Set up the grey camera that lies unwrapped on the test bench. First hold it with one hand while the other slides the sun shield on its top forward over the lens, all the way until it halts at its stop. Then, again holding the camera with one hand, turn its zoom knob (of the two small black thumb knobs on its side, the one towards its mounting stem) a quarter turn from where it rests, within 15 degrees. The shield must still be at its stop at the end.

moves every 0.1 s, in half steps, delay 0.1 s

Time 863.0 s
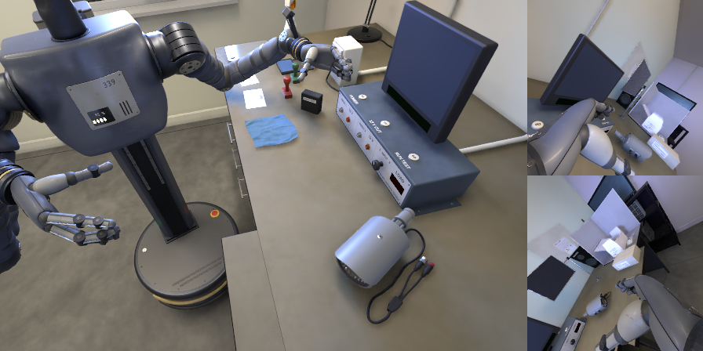C548 R431585317592519535533516407096t515488623i521606624m504606625r487607622l472604602e335641322 L533594420488519402403520515096t515512623i521394624m504394625r487393622l472396602e452633495

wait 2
R504500500504500500500
R510500501511498498500e507498496
R518498503518496498500e511494491
R525498506523494500500e517492490
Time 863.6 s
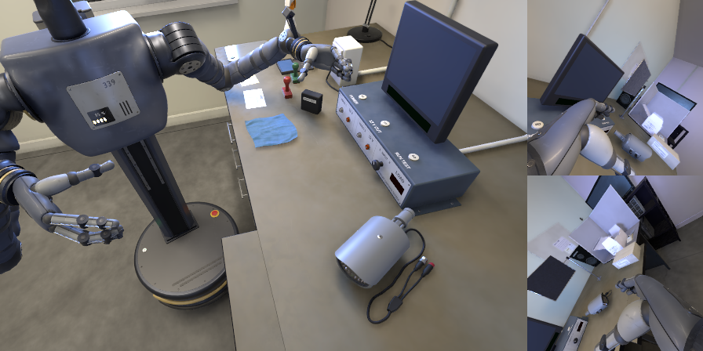C548 R432585318591516537534520408096t515488623i521606624m504606625r487607622l472604602e336641322 L533594420488519402403520515096t515512623i521394624m504394625r487393622l472396602e452634495

R532498506529494498500e523490488
R539498509537494499500e527490486
R544500510545494501500e532486483
R550500512549492503500e535482481
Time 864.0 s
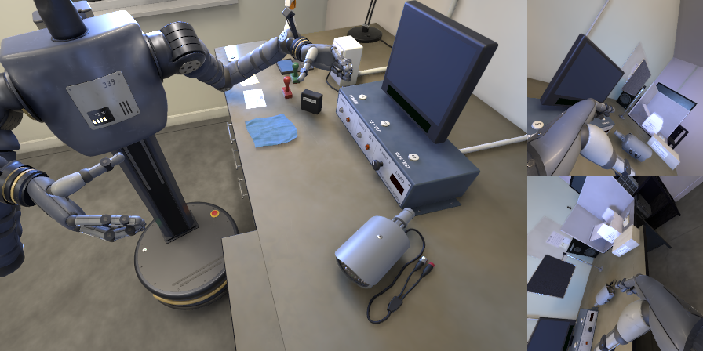C548 R440584320590505544538541417096t515488623i521606624m504606625r487607622l472604602e340639319 L533594420489519402403520515096t515512623i521394624m504394625r487393622l472396602e452633495

R556500515555492506500e540478478
R561500519559492508500e545472477
R563502522562494513500e547468478
R567504525565496518500e549464477
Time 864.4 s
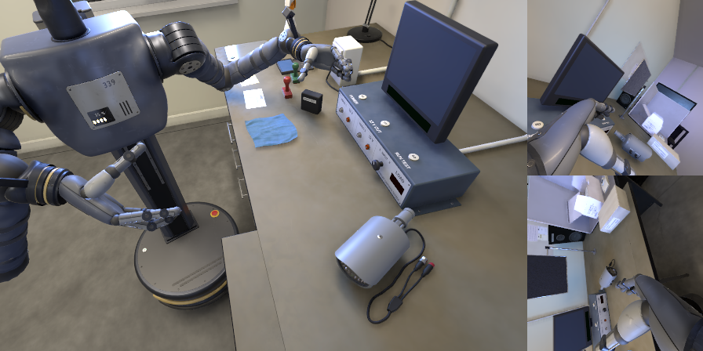C548 R452584323587490548540572443096t515488623i521606624m504606625r487607622l472604602e349634315 L533594419489519402403520515096t515512623i521394624m504394625r487393622l472396602e452634495

R569508528569498524500e554460476
R570512530570500530500e554454476
R569516532569504535500e555448478
R568520534568508542500e556444480
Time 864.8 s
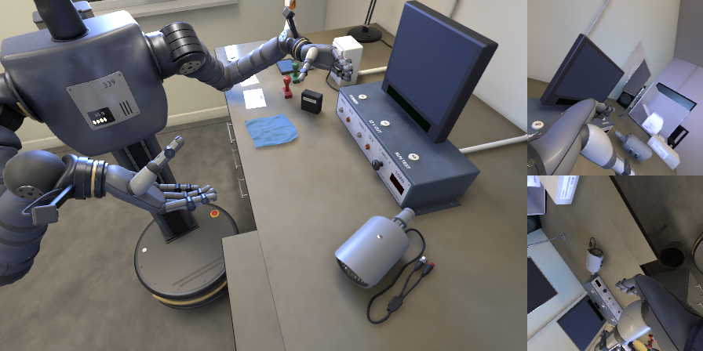C548 R467585329589483541524596488096t515488623i521606624m504606625r487607622l472604602e360626310 L533593419489519402403520515096t515512623i521394624m504394625r487393622l472396602e452634495

R564524536567512548500e555440483
R560526533565518552500e555436487
R554530530562524556500e552432489
R547532527557528559500e550432493
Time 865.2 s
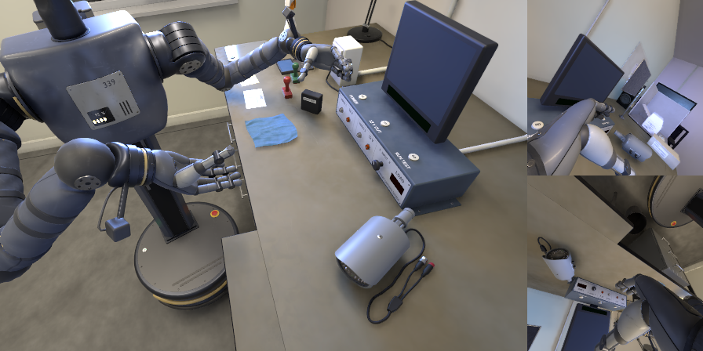C548 R481591335597499526491593536096t515488623i521606624m504606625r487607622l472604602e372613306 L533594419489519402403520515096t515512623i521394624m504394625r487393622l472396602e452633495

R542532523554534561500e550428497
R537530517550540563500e548426501
R528528511545544562500e542422503
R522524505539548560500e540424508
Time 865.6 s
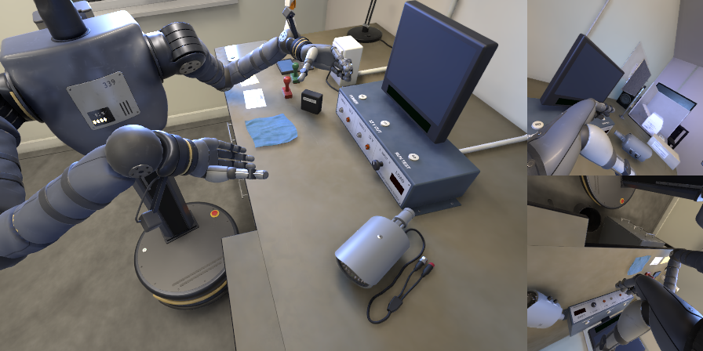C548 R490600339593536507471562573096t515488623i521606624m504606625r487607622l472604602e383598305 L533594420489519402403520515096t515512623i521394624m504394625r487393622l472396602e452634495

R519518500536554558500e539428514
R517512494534556554500e537430517
R514504489529558550500e530430519 Le502498499
R511498484526560545500e526430519
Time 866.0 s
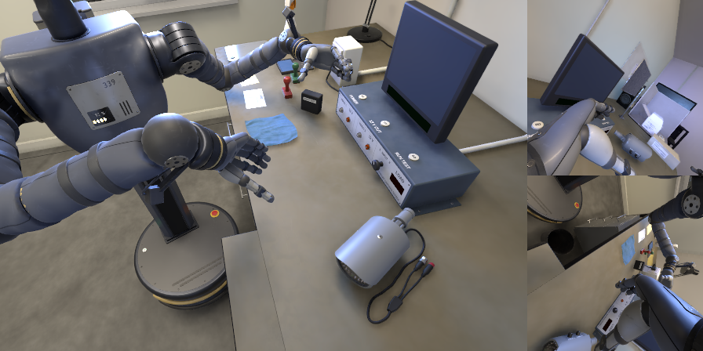C548 R493605338569571488486529595096t515488623i521606624m504606625r487607622l472604602e391582308 L533594420489519402403520515096t515512623i521394624m504394625r487393622l472396602e452633495

R508492483522560540500e523436521
R507486481519560535500e521444522
R509480480516558530500e517448524
R509474480516554526500e515450524
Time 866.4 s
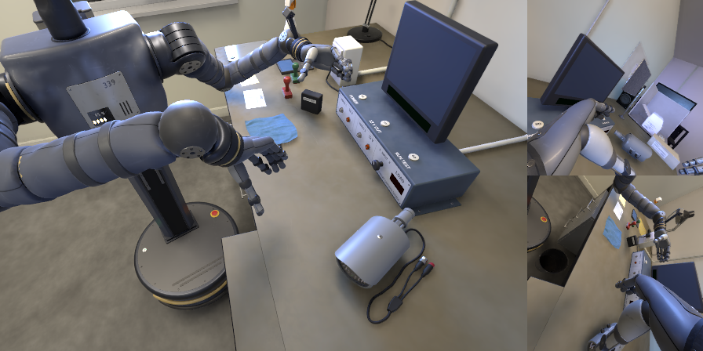C548 R494603334538590478523515596096t515488623i521606624m504606625r487607622l472604602e396569312 L533594420489519402403520515096t515512623i521394624m504394625r487393622l472396602e452634495

R507474481514550522500e513454525
R508472483512546516500e511458521
R508472486510542513500e508464521
R508474486508536509500e507470519
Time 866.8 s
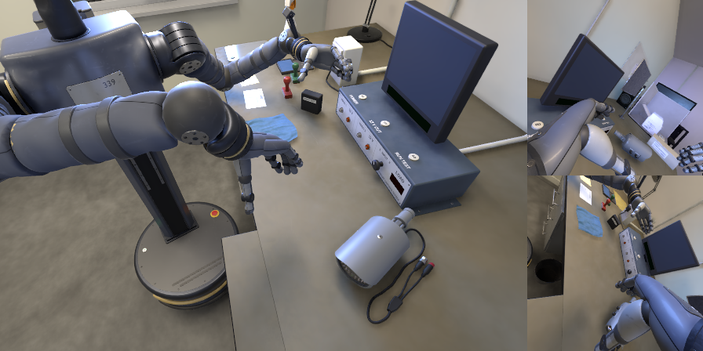C548 R495598330516596478554511584096t515488623i521606624m504606625r487607622l472604602e399559318 L533594420489519402403520515096t515512623i521394624m504394625r487393622l472396602e452633495

R507476489507530507500e503476517
R505480490506524506500
R503484493502518503500
R502490496501512502500
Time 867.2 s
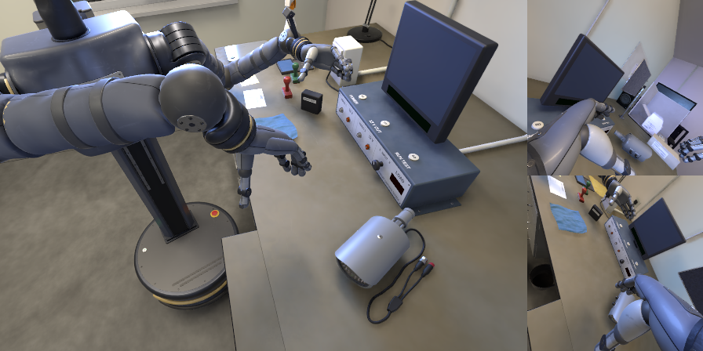C548 R496593327506598480570510571096t515488623i521606624m504606625r487607622l472604602e401553321 L533594420488519402403520515096t515512623i521394624m504394625r487393622l472396602e452633495

hold
hold
R499500498500500500500
hold
hold
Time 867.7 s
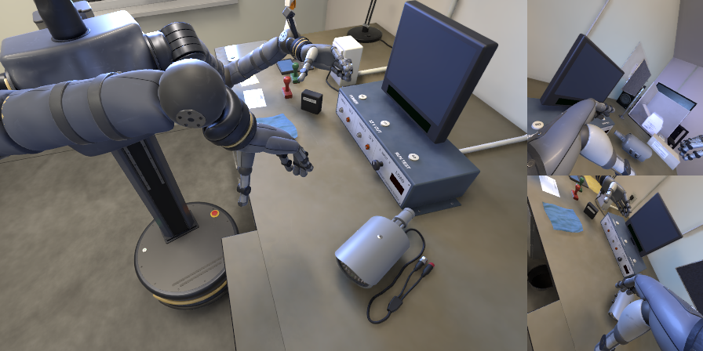C548 R496592327505598480572510568096t515488623i521606624m504606625r487607622l472604602e401553322 L533594420488519402403520515096t515512623i521394624m504394625r487393622l472396602e452634495

hold
L510502475507504496500t500496501i500504501m500504500r500504500l500503502
L523502446516510492500t500489501i500512501m500512500r500512500l500509505
R500500500 L535504420524514490500t500489501i500513501m500512500r500512500
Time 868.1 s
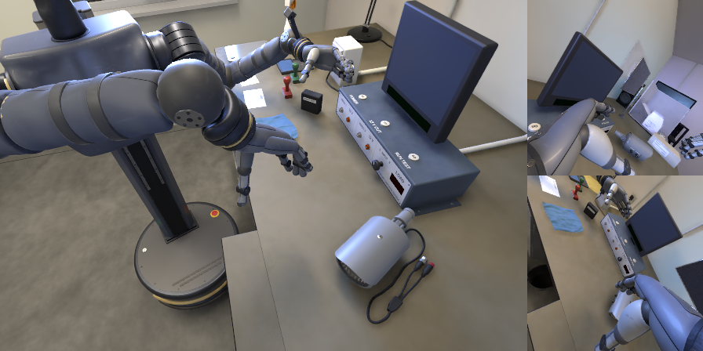C548 R496592327505598480572510568096t515488623i521606624m504606625r487607622l472604602e401553322 L534594416487522403404522518096t515509624i521398625m504397625r487396622l472398603e454633495

L542506404528516488500t500488500i500511500m500512500r500512500l501509504
L545508397529518487500t500488500i500511500m500512500r500512500l501510503e613434494
L544508396531518486500t500488500i500511500m500512500r500512500l500510502e615422485
L542510397531518486500t500495500i500502500m500501500r500506500l500506501e612416476
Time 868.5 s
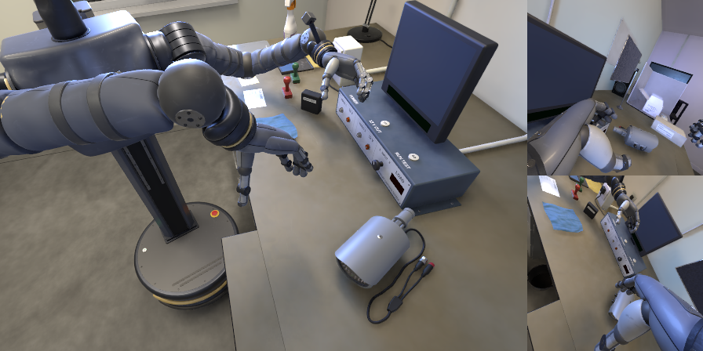C548 R496592327505598480572510568096t515488623i521606624m504606625r487607622l472604602e401552322 L543596396478543412410525535064t515493624i521415626m504414625r488413622l473411609e475622495

L542510397530516484500t501484498i500507499m500504499r500504500l500504500e607408464
L544514396531516486500t500499500i500501500m500501500
L542518397531516486500t500489499i500508499m500506499
L540526398529516487500t499505500i500499500m500502500
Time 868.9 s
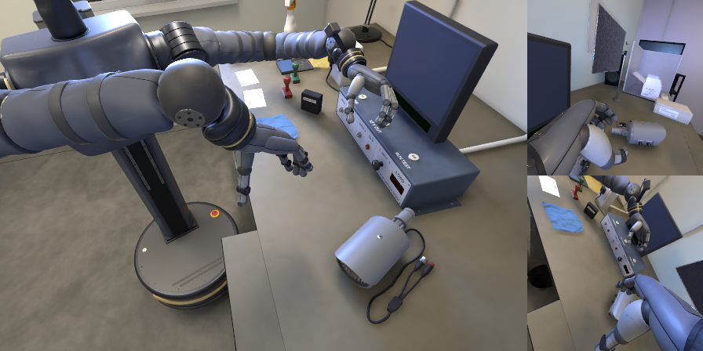C548 R496592327505598480572510568096t515488623i521606624m504606625r487607622l472604602e401552322 L551600375473563428418524552049t515483624i521420625m504418625r488419622l473417609e499603487

L541530399528516485500t500504500
L543534403528516485500e562342391
L541536407527514486500e548374372
L533540412523514488500e535426373
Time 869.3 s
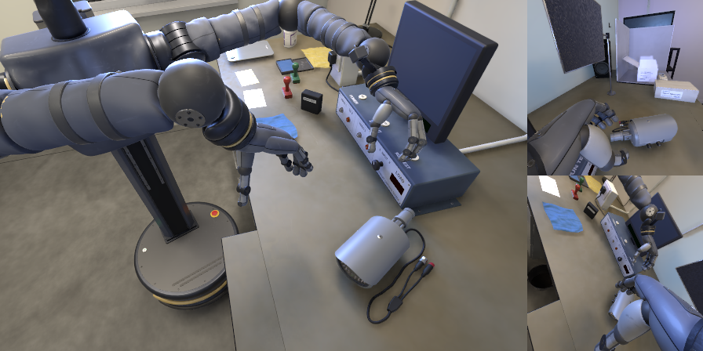C548 R496592327505598480572510568096t515488623i521606624m504606625r487607622l472604602e401552322 L560607355472580447428520567051t515486624i521420625m504420625r488419622l473417609e514572469

L528534424520512490500e522462390
L523528441516508492500
L516518457512506493500
L508510479
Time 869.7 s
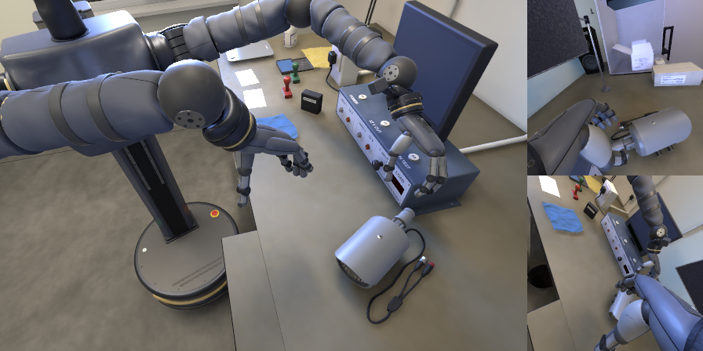C548 R496592327505598480572510568096t515488623i521606624m504606625r487607622l472604602e401552322 L565614340474588461435514575052t515486624i521420625m504420625r488419622l473417609e520561445

L503502493
hold
L500498500
hold
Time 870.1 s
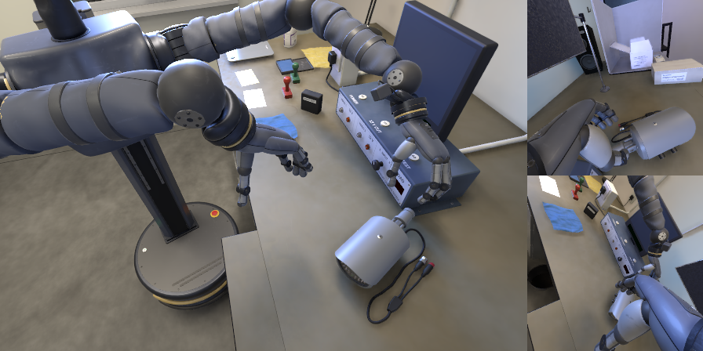C548 R496592327505598480572510568096t515488623i521606624m504606625r487607622l472604602e401552322 L566615339475589462436514576052t515486624i521420625m504420625r488419622l473417609e520561441

R500510500e501508502 L499510498e500510500
R500526500e501524502 L498526501e500528500
R500540500e500538500 L498542501e500540500
R500544500e499542498 L501544502e500544500
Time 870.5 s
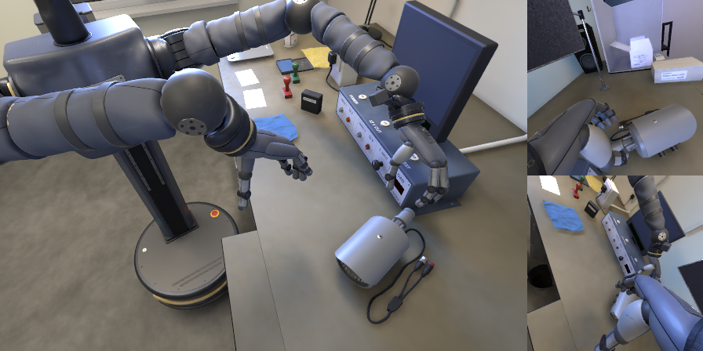C548 R496596327505598480572510568096t515488623i521606624m504606625r487607622l472604602e401555322 L566619339475589462436514576052t515486624i521420625m504420625r488419622l473417609e520564441

R500542500e500542500 L500540500e500542500
R497528499e501532502 L500528500e500532500
R497510499
hold
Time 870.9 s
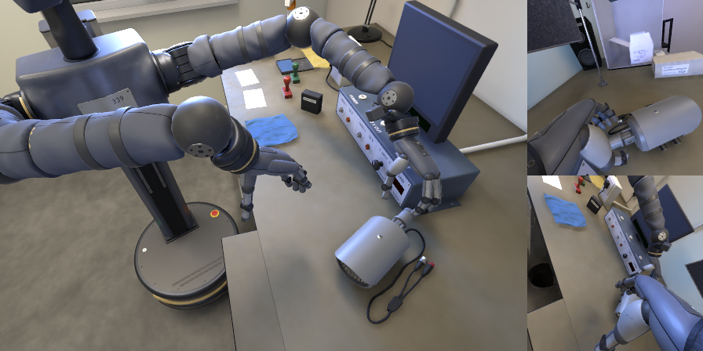C548 R496604327504598480572510568096t515488623i521606624m504606625r487607622l472604602e401563322 L566627339475589462436514576052t515486624i521420625m504420625r488419622l473417609e520572441

hold
hold
hold
R504502510500502500500 L504512491
R505502520500504500500 L507524484
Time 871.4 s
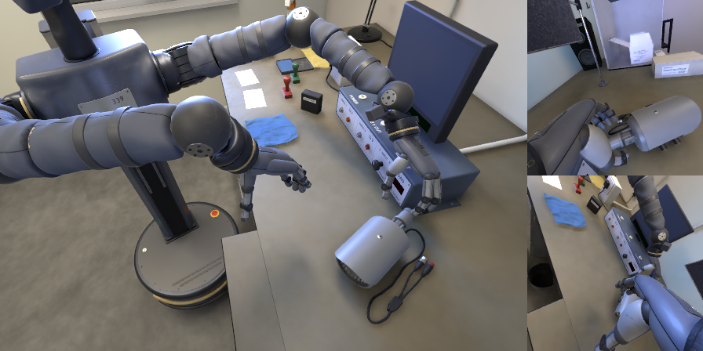C548 R496603327505598480572510568096t515488623i521606624m504606625r487607622l472604602e401563322 L566626339475589462436514576052t515486624i521420625m504420625r488419622l473417609e520572441

R508502528500506500500 L505534478501498502500
R510502531500506500500 L504538476
R509502534500508500500 L499536479e499502472
R509502534500508500500 L495530484e497492476
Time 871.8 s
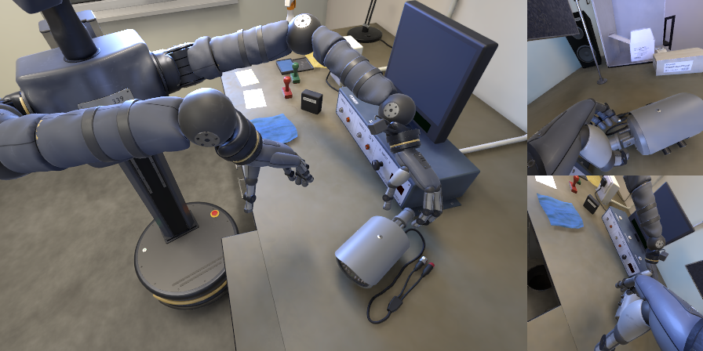C548 R498604332504598480575510566096t515488623i521606624m504606625r487607622l472604602e402562323 L567633334474589462435513575052t515486624i521420625m504420625r488419622l473417609e521575435

R505502527e508504505 L494522490e497490480
R503502520500502500500e504510500 L496516493e498494485
Re502508499 L498510497e500498493
R501500502500502500500 L499504498502500499500e499500498
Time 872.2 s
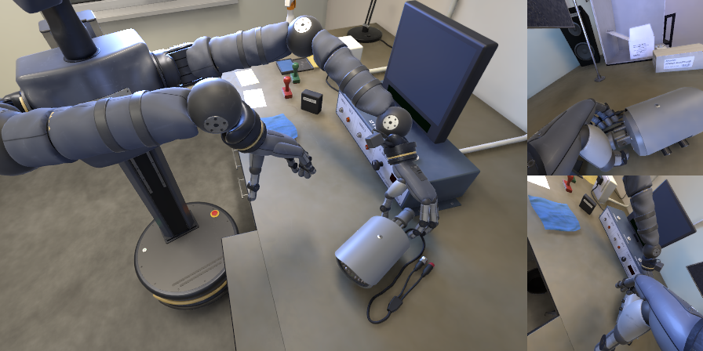C548 R499604338503598480577511563096t515488623i521606624m504606625r487607622l472604602e403562325 L567638332474589462435514575052t515486624i521420625m504420625r488419622l473417609e521574430

R500500500
hold
hold
hold
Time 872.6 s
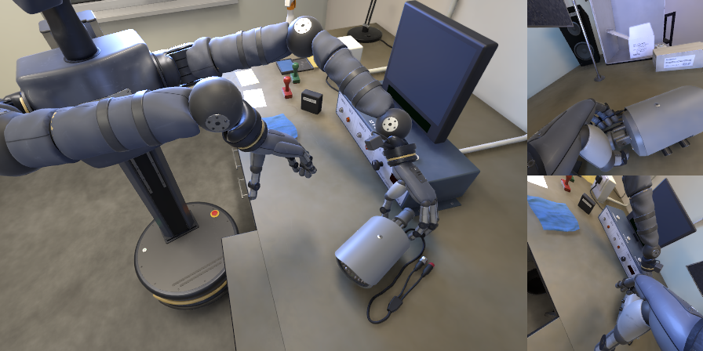C548 R500604339503598480578511562096t515488623i521606624m504606625r487607622l472604602e403563325 L567638332475589463435513575052t515486624i521420625m504420625r488419622l473417609e520574430

L497500499
L496500498
hold
hold
hold
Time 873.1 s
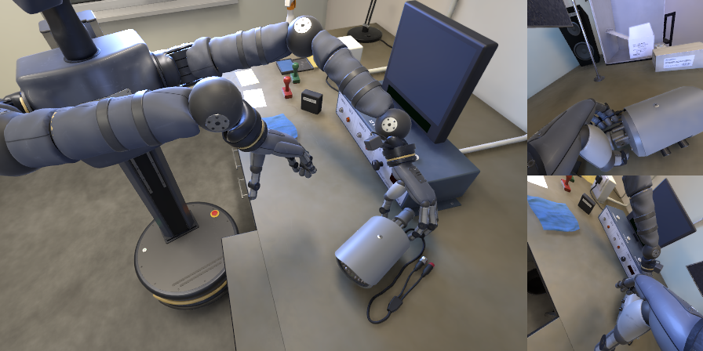C548 R500604338503598480578511562096t515488623i521606624m504606625r487607622l472604602e403563325 L566638331475589463435513575052t515486624i521420625m504420625r488419622l473417609e520574430

R501500502 Lt500495500i500505500m500504500r500505500l500504500
R501502502
R502504503 Lt500495500i500505500m500504500r500505500l500504500
R504504502 Lt500496500i500505500m500504500r500505500l500504500
R505504504 Lt500497500i500505500m500504500r500505500l500504500
